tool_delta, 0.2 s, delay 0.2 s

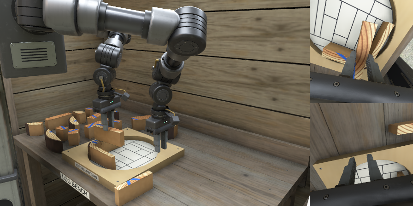R 16 447 911, 0 100 0, -68 0 -73, 25. L -193 401 1013, 0 100 1, -55 1 -83, 24. Base. Camera 556, 0 29 96, 100 1 0

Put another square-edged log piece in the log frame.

R512493500500500500500 L520527500500501519490 B500500500
